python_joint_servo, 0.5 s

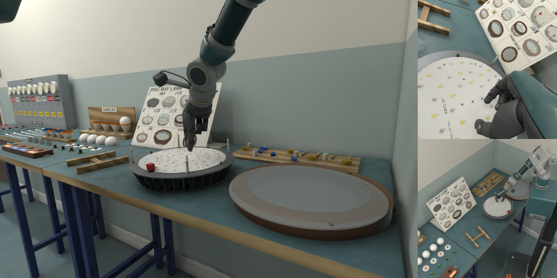R joints 60 88 -110 120 27 -14 50, 347 -276 96, -4 11 -99, 91 42 1, 17, tips 15 24 124, 15 69 125, 6 44 74, -10 40 66, -21 39 60. Torso joints 825. Base. Camera -290 -474 249, 96 21 -21, 21 -98 -5
arm.servo_j([1.045, 1.535, -1.912, 2.101, 0.467, -0.245, 0.877])
arm.gripper.move(0.017)
arm.move_thumb(0.015, 0.024, 0.124)
arm.move_index(0.015, 0.069, 0.125)
arm.move_middle(0.006, 0.044, 0.074)
arm.move_ring(-0.010, 0.040, 0.066)
arm.move_little(-0.021, 0.039, 0.060)
torso.move(0.825)
base.move(0.000, 0.000, 0.000)

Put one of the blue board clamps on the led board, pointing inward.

arm.servo_j([0.862, 1.408, -1.558, 1.959, 0.335, -0.704, 1.611])
arm.move_thumb(0.015, 0.025, 0.124)
arm.move_index(0.015, 0.070, 0.125)
arm.move_little(-0.021, 0.040, 0.059)
torso.move(0.827)
